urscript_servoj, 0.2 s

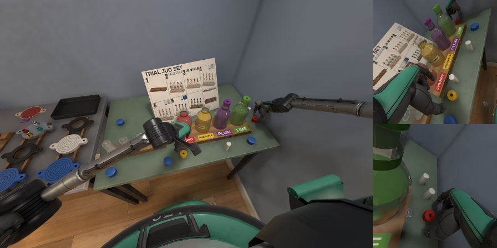R joints 92 79 -124 82 61 -23 50, 480 -549 37, 0 0 -100, 94 -35 0, 43, tips 15 7 124, 15 86 126, 6 44 74, -10 40 66, -22 40 59. L joints 43 24 -69 119 25 -77 37, 364 -77 115, 1 0 -100, -75 67 -1, 43, tips 15 -7 125, 15 -86 125, 7 -44 74, -10 -40 66, -21 -39 59. Torso joints 310. Base. Head -14 48. Camera 103 -20 570, 61 -17 -78, -24 -97 2
servoj([1.5998, 1.3736, -2.1690, 1.4240, 1.0607, -0.4010, 0.8749]) # right
rq_move(140) # right
set_thumb([0.015, 0.007, 0.124]) # right
set_index([0.015, 0.086, 0.126]) # right
set_middle([0.006, 0.044, 0.074]) # right
set_ring([-0.010, 0.040, 0.066]) # right
set_little([-0.022, 0.040, 0.059]) # right
servoj([0.7584, 0.4209, -1.2020, 2.0759, 0.4368, -1.3364, 0.6459]) # left
rq_move(140) # left
set_thumb([0.015, -0.007, 0.125]) # left
set_index([0.015, -0.086, 0.125]) # left
set_middle([0.007, -0.044, 0.074]) # left
set_ring([-0.010, -0.040, 0.066]) # left
set_little([-0.021, -0.039, 0.059]) # left
set_torso([0.310])
set_base([0.000, 0.000, 0.0000])
set_head([-0.2476, 0.8306])

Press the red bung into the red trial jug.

servoj([1.5497, 1.3275, -2.1712, 1.3742, 1.0403, -0.3576, 0.9241]) # right
rq_move(178) # right
set_thumb([0.015, 0.019, 0.124]) # right
set_index([0.015, 0.076, 0.126]) # right
set_little([-0.021, 0.040, 0.059]) # right
servoj([0.7247, 0.4450, -1.2431, 1.9898, 0.4497, -1.1787, 0.5390]) # left
rq_move(139) # left
set_thumb([0.016, -0.007, 0.124]) # left
set_index([0.015, -0.087, 0.125]) # left
set_base([0.000, 0.000, 0.0003])
set_head([-0.2463, 0.8307])
